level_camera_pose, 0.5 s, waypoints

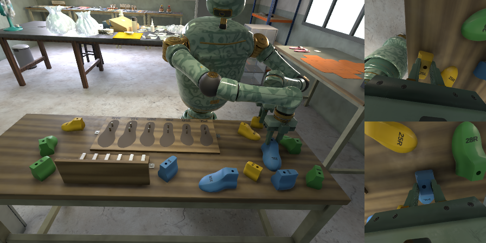R 406 526 632, 0 100 0, 100 0 5, 31. L 427 540 826, 0 100 0, -13 0 -99, 23. Base. Camera 590, 3 57 82, 100 -5 0
R602631408500600500600500505031 L607635457500600500487500401023 B500500500

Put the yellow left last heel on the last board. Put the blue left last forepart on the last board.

R598623409500600500600500505021 L607631456500600500487500401013
